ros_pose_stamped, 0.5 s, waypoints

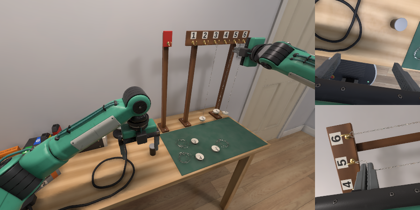R 664 -634 437, 98 -22 -3, -3 0 -100, 2. L 492 -97 132, 0 0 -100, 0 -100 0, 110. Camera 139 -34 525, 82 -30 -49, -34 -94 0
right_pose: {position: {x: 0.6636, y: -0.6342, z: 0.4366}, orientation: {x: -0.449, y: 0.558, z: -0.545, w: 0.435}}
right_gripper: {position: 0.0024}
left_pose: {position: {x: 0.4916, y: -0.0967, z: 0.1323}, orientation: {x: -1.000, y: -0.001, z: 0.001, w: 0.001}}
left_gripper: {position: 0.1100}

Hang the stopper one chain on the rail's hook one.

right_pose: {position: {x: 0.6548, y: -0.6344, z: 0.4367}, orientation: {x: -0.449, y: 0.558, z: -0.545, w: 0.436}}
right_gripper: {position: 0.0244}
left_pose: {position: {x: 0.4917, y: -0.0965, z: 0.1323}, orientation: {x: -1.000, y: -0.001, z: 0.001, w: 0.001}}
